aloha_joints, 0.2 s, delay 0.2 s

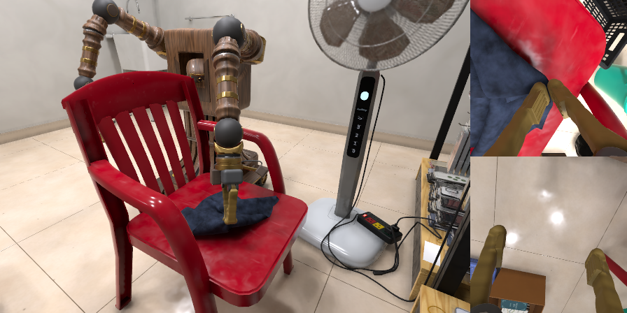R joints 121 1 1 96 -2 -24 1, 475 -239 453, 0 0 -100, 0 100 0, 100. L joints 105 17 -17 68 21 -15 -78, 575 507 425, 32 24 -92, 59 71 39, 1. Torso joints 17. Camera 987 797 826, -75 -50 -42, -56 83 0
[1.839, 0.298, -0.297, 1.181, 0.364, -0.254, -1.362, 0.01, 2.114, 0.010, 0.009, 1.679, -0.030, -0.420, 0.024, 1.00, 0.017]

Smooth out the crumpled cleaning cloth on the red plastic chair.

[1.706, 0.327, -0.273, 1.004, 0.363, -0.302, -1.346, 0.23, 2.114, 0.010, 0.009, 1.679, -0.030, -0.421, 0.024, 1.00, 0.018]
